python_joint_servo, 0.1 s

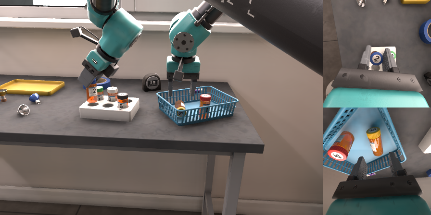R joints -17 56 91 -44 40 84, 721 -76 78, 14 -9 -98, 54 84 0, 57. L joints -7 63 56 113 -49 81, 852 171 116, 50 41 -76, 62 -78 -1, 31. Camera 111 393 335, 77 -50 -38, -54 -84 2
right.servo_j([-0.289, 0.984, 1.589, -0.768, 0.705, 1.465])
right.gripper.move(0.057)
left.servo_j([-0.114, 1.103, 0.984, 1.970, -0.859, 1.414])
left.gripper.move(0.031)

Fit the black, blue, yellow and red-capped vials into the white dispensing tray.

left.servo_j([-0.113, 1.107, 0.981, 1.969, -0.858, 1.415])
left.gripper.move(0.021)
